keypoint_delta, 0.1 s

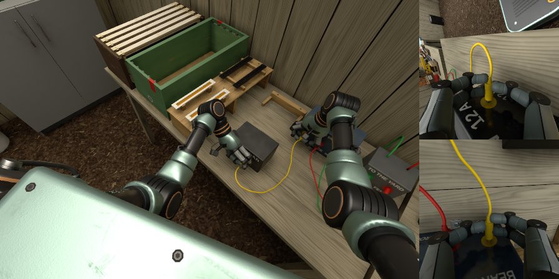R 354 670 432, -11 98 13, -70 -17 70, 5, tips 0 -12 128, 12 8 130, -12 11 130. L 122 670 316, 50 71 -50, -47 71 53, 5, tips 0 12 127, 12 -9 130, -12 -11 131. Base. Camera 713, 0 84 54, 100 0 0

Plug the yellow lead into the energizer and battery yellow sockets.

R502500503498500503504501496t500522482i500480487m500480486 L504499504502497497498504502t500479484i500519486m500522485 B500500500
